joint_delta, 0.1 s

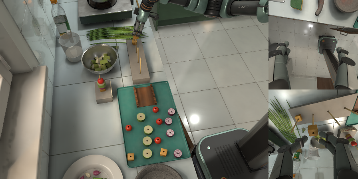R joints 26 55 78 49 -88 -86, 553 -605 216, 33 -10 -94, 26 97 -2, 30, tips 0 -24 146, 12 24 147, -12 23 147. L joints -21 136 122 -59 49 -61, 411 361 278, 0 0 -100, 0 -100 0, 126, tips 0 75 145, 12 -74 147, -12 -74 147. Torso joints 775. Base. Camera 768 300 1014, -12 -55 -82, -97 25 -3

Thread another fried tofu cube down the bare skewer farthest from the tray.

R501496505485496575478t500510500i500488500m500488500 B500500500
